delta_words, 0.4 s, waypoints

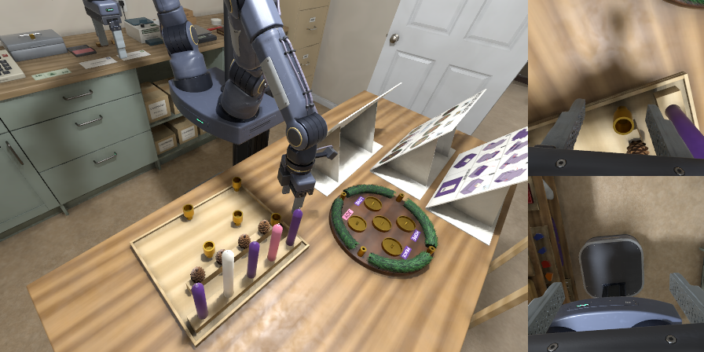R -417 307 818, 0 100 0, -72 0 70, 110. L 120 544 476, 0 100 -1, 30 -1 -95, 63. Base. Camera 643, 6 69 72, 100 -9 0

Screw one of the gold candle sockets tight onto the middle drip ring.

R right 0 tipaway 0 L left 36 down 17 near 27 ccw 10 B500500500
